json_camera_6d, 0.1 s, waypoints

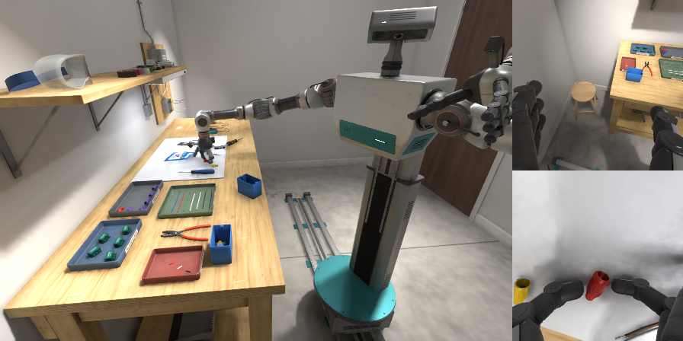R -273 -49 1352, 1 89 45, -63 -34 70, 29, tips 0 -24 128, 23 103 129, 0 23 130, -23 103 129. L 382 -102 481, -81 59 -3, -28 -33 90, 126, tips 0 76 145, 23 -74 147, 0 -74 147, -23 -74 147. Base. Camera 543, -2 -90 -44
{"right": {"position": [-0.273, -0.049, 1.352], "rotation": [-0.779, 0.290, -0.556, -0.627, -0.345, 0.699], "gripper": 0.029, "thumb": [0.000, -0.024, 0.128], "index": [0.023, 0.103, 0.129], "middle": [0.000, 0.023, 0.130], "ring": [-0.023, 0.103, 0.129]}, "left": {"position": [0.382, -0.102, 0.481], "rotation": [-0.521, -0.736, -0.432, -0.277, -0.333, 0.901], "gripper": 0.126, "thumb": [0.000, 0.076, 0.145], "index": [0.023, -0.074, 0.147], "middle": [0.000, -0.074, 0.147], "ring": [-0.023, -0.074, 0.147]}, "base": [0.000, 0.000, 0.000]}

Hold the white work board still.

{"right": {"position": [-0.273, -0.047, 1.353], "rotation": [-0.786, 0.288, -0.547, -0.618, -0.349, 0.704], "gripper": 0.020, "thumb": [0.000, -0.021, 0.129], "index": [0.023, 0.103, 0.129], "middle": [0.000, 0.018, 0.130], "ring": [-0.023, 0.103, 0.129]}, "left": {"position": [0.380, -0.102, 0.481], "rotation": [-0.521, -0.736, -0.432, -0.277, -0.333, 0.901], "gripper": 0.126, "thumb": [0.000, 0.076, 0.145], "index": [0.023, -0.074, 0.147], "middle": [0.000, -0.074, 0.147], "ring": [-0.023, -0.074, 0.147]}, "base": [0.000, 0.000, 0.000]}
